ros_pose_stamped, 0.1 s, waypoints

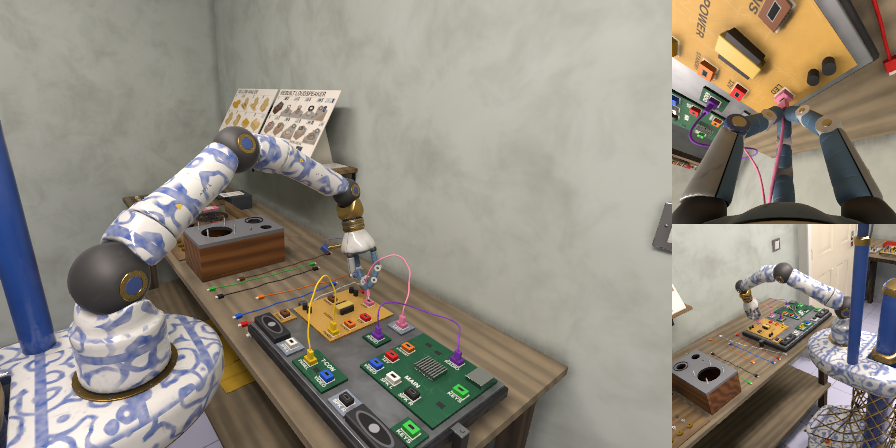R 637 37 104, 4 -34 -94, 98 21 -3, 2, tips 0 -9 147, 8 5 147, -6 4 146. Base. Camera 17 -637 588, 57 75 -33, 80 -60 2
pose: {position: {x: 0.6370, y: 0.0372, z: 0.1041}, orientation: {x: 0.618, y: 0.766, z: -0.122, w: 0.126}}
gripper: {position: 0.0015}
thumb: {thumb_x: 0.0000, thumb_y: -0.0094, thumb_z: 0.1471}
index: {index_x: 0.0081, index_y: 0.0047, index_z: 0.1474}
middle: {middle_x: -0.0064, middle_y: 0.0039, middle_z: 0.1461}
base: {forward: 0.0000, left: 0.0000, turn_left: 0.000}

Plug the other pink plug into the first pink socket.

pose: {position: {x: 0.6374, y: 0.0344, z: 0.1021}, orientation: {x: 0.618, y: 0.768, z: -0.119, w: 0.122}}
gripper: {position: 0.0000}
thumb: {thumb_x: 0.0000, thumb_y: -0.0079, thumb_z: 0.1461}
index: {index_x: 0.0062, index_y: 0.0042, index_z: 0.1465}
middle: {middle_x: -0.0053, middle_y: 0.0030, middle_z: 0.1454}
base: {forward: 0.0002, left: 0.0001, turn_left: 0.000}
